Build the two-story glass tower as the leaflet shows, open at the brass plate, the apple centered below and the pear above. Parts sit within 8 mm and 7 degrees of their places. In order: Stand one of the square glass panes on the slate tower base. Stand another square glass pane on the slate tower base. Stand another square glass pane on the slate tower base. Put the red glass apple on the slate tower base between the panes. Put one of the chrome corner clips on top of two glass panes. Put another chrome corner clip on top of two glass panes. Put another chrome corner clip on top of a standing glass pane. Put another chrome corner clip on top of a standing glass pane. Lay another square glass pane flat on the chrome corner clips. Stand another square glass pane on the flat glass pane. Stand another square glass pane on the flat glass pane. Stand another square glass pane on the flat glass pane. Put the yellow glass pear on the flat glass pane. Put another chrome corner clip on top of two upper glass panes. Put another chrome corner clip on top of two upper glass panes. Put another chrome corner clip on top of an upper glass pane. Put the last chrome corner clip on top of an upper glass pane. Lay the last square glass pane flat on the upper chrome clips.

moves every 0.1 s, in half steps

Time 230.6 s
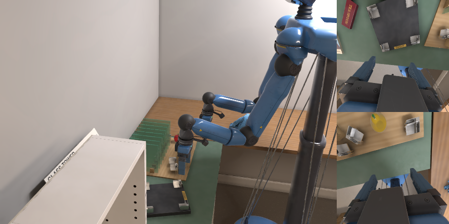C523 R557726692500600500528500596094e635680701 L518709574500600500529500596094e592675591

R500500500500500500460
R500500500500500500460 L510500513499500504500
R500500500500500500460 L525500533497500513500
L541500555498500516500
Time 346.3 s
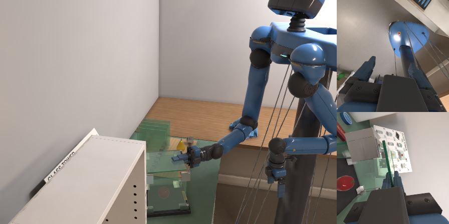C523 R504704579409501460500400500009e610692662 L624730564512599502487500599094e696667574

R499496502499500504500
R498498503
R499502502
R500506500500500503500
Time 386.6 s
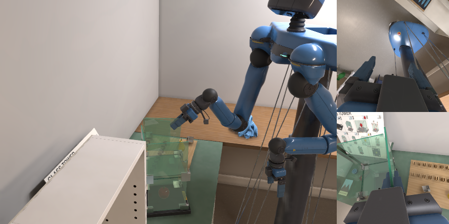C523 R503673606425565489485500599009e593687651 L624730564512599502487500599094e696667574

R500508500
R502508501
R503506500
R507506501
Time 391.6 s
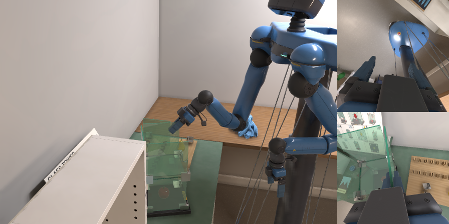C523 R501678606430571489485500599009e591686651 L624730564512599502487500599094e696666574

R500500500
R500498500
hold
hold
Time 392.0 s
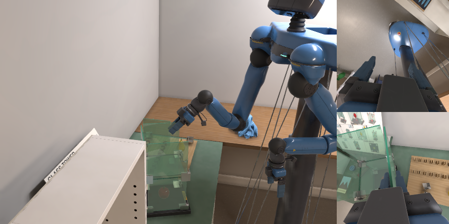C523 R501678606431571489485500599026e591686651 L624730564512599502487500599094e696667574

hold
hold
hold
hold
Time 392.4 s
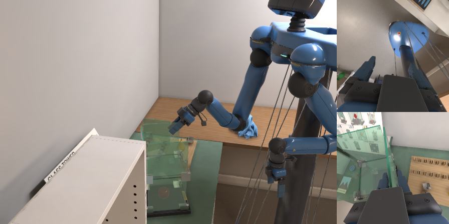C523 R501678606431571489485500599027e591686651 L624730564512599502487500599094e696667574

hold
R502500501
hold
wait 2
R519480505500500500540
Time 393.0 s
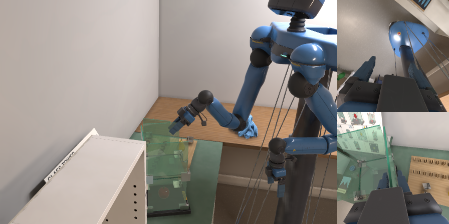C523 R501678607431571489485500599027e591686651 L624730564512599502487500599094e696667574

R539460508500500500540
R552450508500500500540
R560450511503500500540
R562472515508500499540
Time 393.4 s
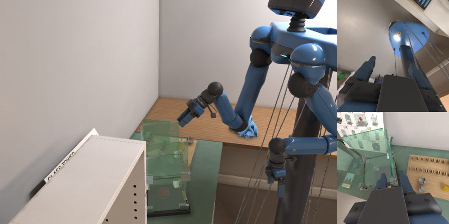C523 R513667609430571490485499599044e593686649 L624730564512599502487500599094e696667574

R558502523514500498540
R559534538520504498527
R558556556523508500500
R539566571519510508500
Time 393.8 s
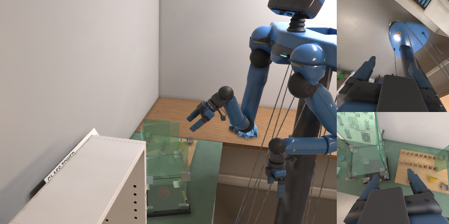C523 R526676618430571503488485598078e603690656 L624730563512599502487500599094e696667574

R515570581515514514500
R496572586509518517500
R483570586502518517500
R477570584498518516500
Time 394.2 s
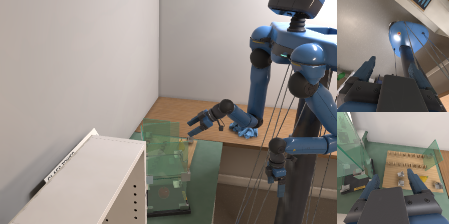C523 R525692637423562516503479598078e620692674 L624730564512599502487500599094e696667575

R479570582495520513500
R486570583494520511500
R492572585493520509500
R499574586489522507500
